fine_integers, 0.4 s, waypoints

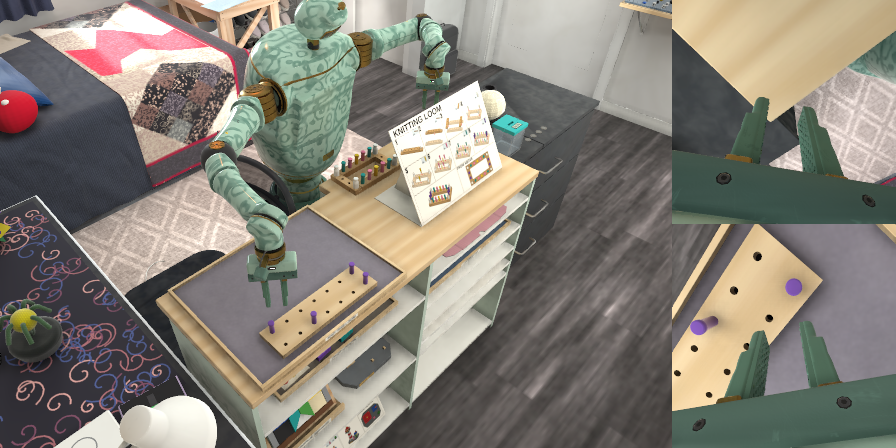R 550 -651 87, 17 -16 -97, -71 -71 0, 29. L 358 331 101, -1 0 -100, -86 -50 0, 28. Base. Camera 1181 -1167 1050, -48 56 -67, 77 64 -2
54994,-65100,8661,28040,-11652,3352,2873,35817,33125,10131,-27241,15642,98,2770,0,0,0

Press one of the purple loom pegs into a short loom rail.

56594,-68962,8625,28043,-11192,3708,2873,35804,33149,10128,-27246,15643,104,2770,-3,0,-1
